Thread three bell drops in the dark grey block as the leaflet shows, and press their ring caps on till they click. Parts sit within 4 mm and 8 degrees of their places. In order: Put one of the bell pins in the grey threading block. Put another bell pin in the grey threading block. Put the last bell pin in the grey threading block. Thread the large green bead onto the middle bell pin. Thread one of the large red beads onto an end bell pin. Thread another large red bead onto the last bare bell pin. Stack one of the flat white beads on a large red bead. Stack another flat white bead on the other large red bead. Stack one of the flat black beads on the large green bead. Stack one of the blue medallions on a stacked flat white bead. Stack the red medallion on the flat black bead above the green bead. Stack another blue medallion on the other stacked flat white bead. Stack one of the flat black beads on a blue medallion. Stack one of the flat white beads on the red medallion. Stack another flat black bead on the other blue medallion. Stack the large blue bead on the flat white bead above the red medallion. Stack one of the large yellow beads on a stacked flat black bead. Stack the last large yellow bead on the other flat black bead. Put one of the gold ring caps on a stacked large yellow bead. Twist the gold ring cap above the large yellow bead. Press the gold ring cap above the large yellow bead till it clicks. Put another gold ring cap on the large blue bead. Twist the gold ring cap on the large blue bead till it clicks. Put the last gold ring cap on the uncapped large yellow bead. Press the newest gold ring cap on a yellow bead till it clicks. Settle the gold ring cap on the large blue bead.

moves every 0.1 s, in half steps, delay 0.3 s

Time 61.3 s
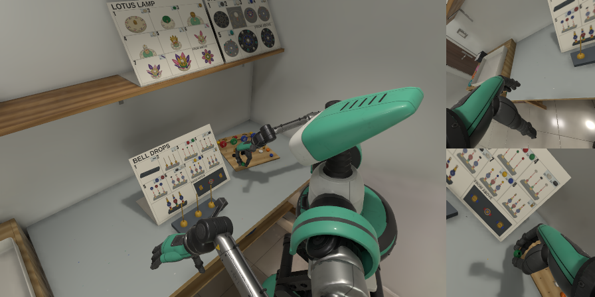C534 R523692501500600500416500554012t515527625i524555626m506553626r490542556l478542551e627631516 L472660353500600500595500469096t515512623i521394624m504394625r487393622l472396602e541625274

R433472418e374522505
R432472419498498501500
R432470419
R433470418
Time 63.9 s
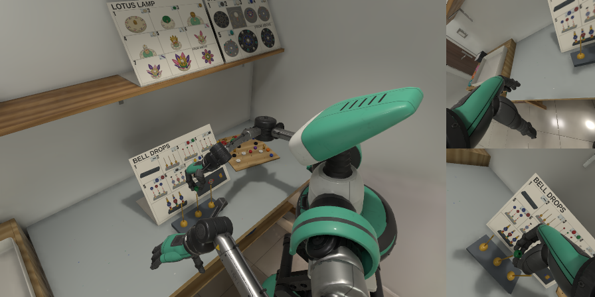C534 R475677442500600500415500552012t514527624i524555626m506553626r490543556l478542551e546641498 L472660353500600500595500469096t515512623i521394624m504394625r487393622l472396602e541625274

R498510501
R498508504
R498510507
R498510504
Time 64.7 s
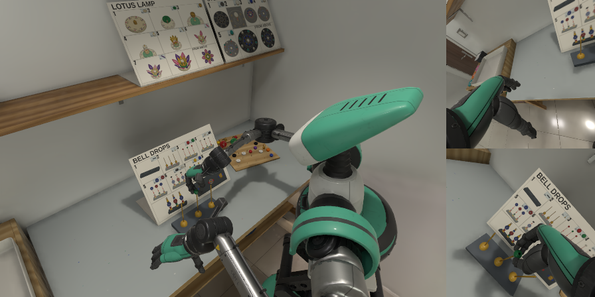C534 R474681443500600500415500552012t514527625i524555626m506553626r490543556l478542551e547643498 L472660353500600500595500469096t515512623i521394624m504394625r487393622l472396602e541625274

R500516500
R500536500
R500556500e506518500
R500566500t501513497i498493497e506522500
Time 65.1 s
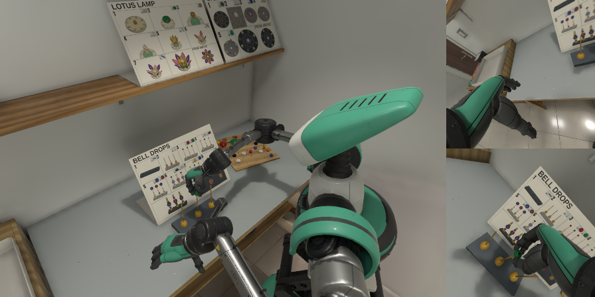C534 R474683443500600500414500552012t514527625i524555626m506553626r490543556l478542551e547644498 L472660353500600500595500469096t515512623i521394624m504394625r487393622l472396602e541625274

R498568501e506526500
R500566500e506528498
R500550500t501511497m500495497e506520498
R500534500t500509498i499494498
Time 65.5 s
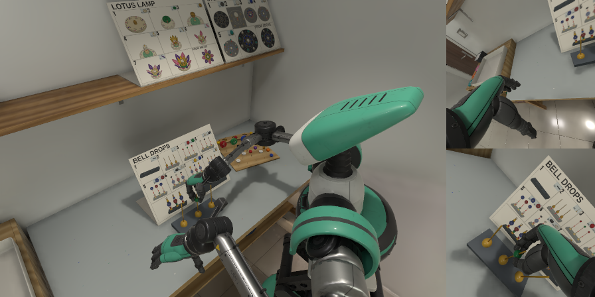C534 R474693443500600500415500552012t514527625i523555626m506553626r490543556l478542551e548648498 L472660353500600500595500469096t515512623i521394624m504394625r487393622l472396602e541625274

R501518502m500496498
Rt500510498
Rl500500501
hold
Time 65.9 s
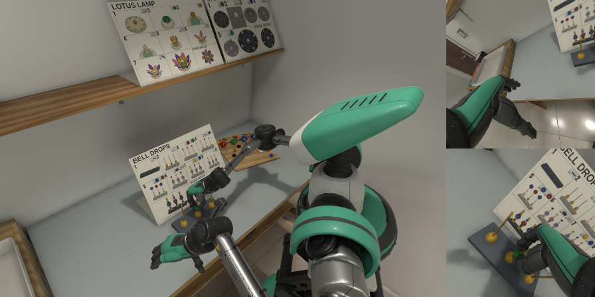C534 R474704443500600500415500552012t515526625i523555625m506553625r490543556l478542551e548652498 L472660353500600500595500469096t515512623i521394624m504394625r487393622l472396602e541625274

Rt500507499i499496499m500497499
Rt500502500i500499500m500499500l500500499
Rt500499500i500501500m500501500l500500499
Rt500499500
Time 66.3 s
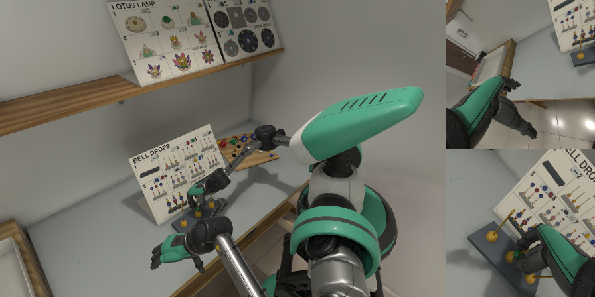C534 R474705443500600500415500552012t515527625i523555626m506553626r490543556l478542551e549653498 L472660353500600500595500469096t515512623i521394624m504394625r487393622l472396602e541625274

Rt500498499i500502499m500502499
Rt500498500i500502500m500503500
Rt500495500i500507500m500508500r500499501l501500501
Rt500492500i500514500m500516500r500500503l501498503
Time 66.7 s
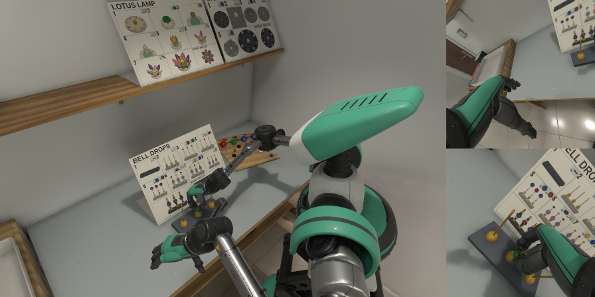C534 R474705443500600500415500552016t515524625i524556626m506554626r490543556l478542551e549653498 L472660353500600500595500469096t515512623i521394624m504394625r487393622l472396602e541625274

Rt500495500r500498506l500499504
Rt500500499r500499504l501497504
Rt500504500r500497504l501499505
Rt500504500r500498503
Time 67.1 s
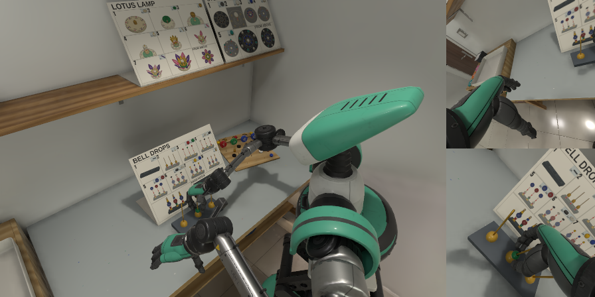C534 R474705443500600500415500552032t515518625i524566626m506566626r490542558l478540552e549653498 L472660353500600500595500469096t515512623i521394624m504394625r487393622l472396602e541625274

R500496500t500503500r500499503
R500478500l500500502
R500456500r500501502
R502426499
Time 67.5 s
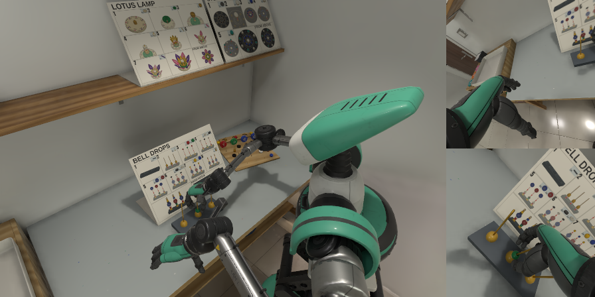C534 R474705443500600500415500552035t515521624i524571625m506572626r490539564l479539558e549653498 L472660353500600500595500469096t515512623i521394624m504394625r487393622l472396602e541625274

R502404499e491458505
R503400500e491454502
R504410505500502500500e494460502
R516430521500510500500
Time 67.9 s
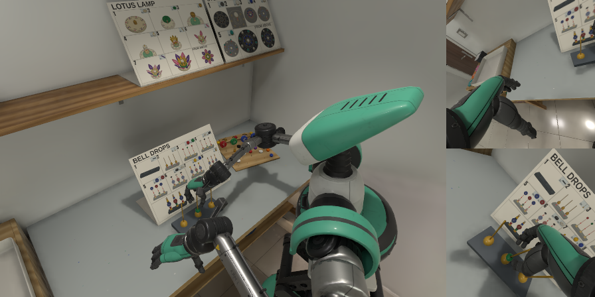C534 R474694443500600500415500552034t515522624i524571625m506572626r490540566l479539559e548650498 L472660353500600500595500469096t515512623i521394624m504394625r487393622l472396602e541625274

R530454540500518500500
R544478562500528500500
R554498577499534498500
R561512585499538498500
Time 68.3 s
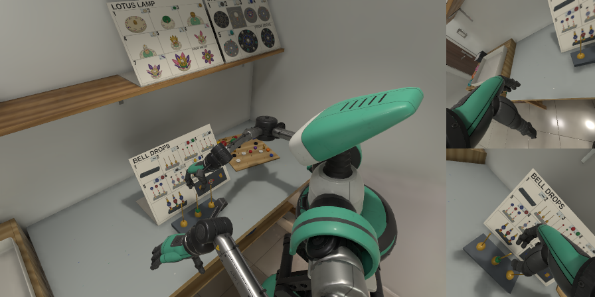C534 R476677445499600500417499556034t515522624i524571625m506572626r490540566l479539559e547642499 L472660353500600500595500469096t515512623i521394624m504394625r487393622l472396602e541625274

R561518585500538500500e560502541
R560522583502540499500
R558520585500540497500
R558522585499538498500
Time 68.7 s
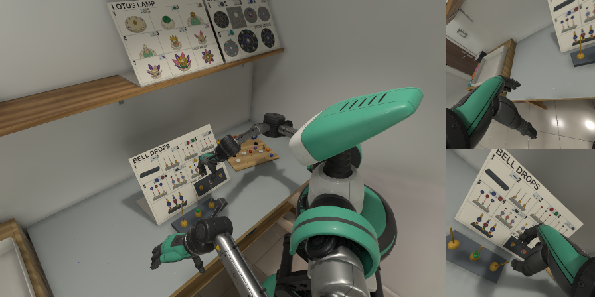C534 R488677461499600500433500574034t515522624i524571625m506572626r490540566l479539559e557642507 L472660353500600500595500469096t515512623i521394624m504394625r487393622l472396602e541625274

R560522586500538500500
R558520587502538499500
R555520587500538497500e569494522
R554522589499538498500e567490516
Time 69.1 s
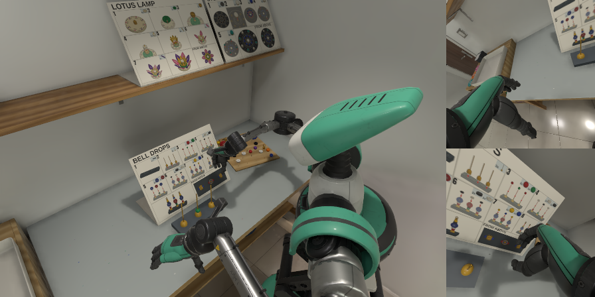C534 R500681479499600500456500590034t515522624i524571625m506572626r490540566l479539559e570643515 L472660353500600500595500469096t515512623i521394624m504394625r487393622l472396602e541625274

R554520589500540500500e569490514
R552520590502540499500e562492510
R551520591502538499500
R548520591500538500500
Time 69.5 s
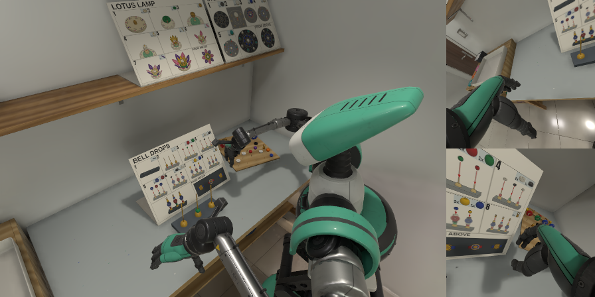C534 R511685498500600500483500599034t515522624i524571625m506572626r490540566l479539559e585642520 L472660353500600500595500469096t515512623i521394624m504394625r487393622l472396602e541625274

R548520591500538500500
R546520592500538500500
R545520594500538500500
R544518592500538500500
